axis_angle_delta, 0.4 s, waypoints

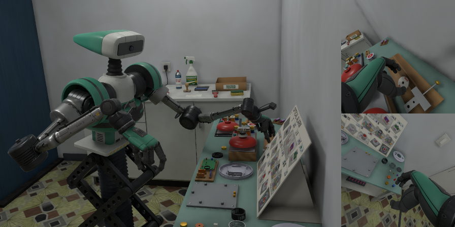R 430 -362 192, 0 0 -100, 100 9 0, 49, tips 15 14 124, 24 79 125, 6 79 125, -10 40 66, -21 39 60. L 628 365 60, 29 7 -95, 1 -100 -7, 50, tips 15 -15 125, 24 -79 126, 6 -79 126, -10 -41 66, -21 -39 59. Base. Camera 995 -1192 648, -48 83 -28, 88 48 -7

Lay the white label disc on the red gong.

right position: 0.0 0.0 0.0; gripper: 5.0; thumb: 0.0 0.0 0.0; index: 0.0 0.0 0.0; middle: 0.0 0.0 0.0; little: -0.1 0.0 -0.1
left position: 0.0 0.0 -3.7; rotation: -0.09 0.97 0.22 1.8; gripper: 4.9; thumb: 0.0 0.0 0.0; index: 0.0 0.0 0.0; ring: 0.0 0.0 0.0; little: 0.0 0.0 -0.1
base: 0.0 0.0 0.0
